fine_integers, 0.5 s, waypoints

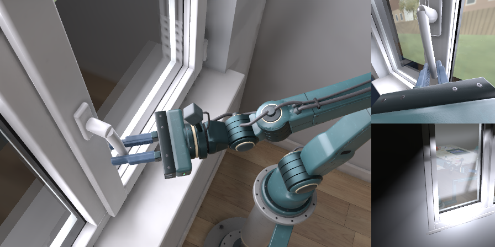R 329 243 1318, 81 58 -2, 57 -79 21, 18. Camera 109 445 1870, 22 -47 -85, -90 -43 1
32884,24276,131775,-18808,-8289,-19808,1760

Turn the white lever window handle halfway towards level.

33063,18224,135006,-21332,-15150,-20286,38
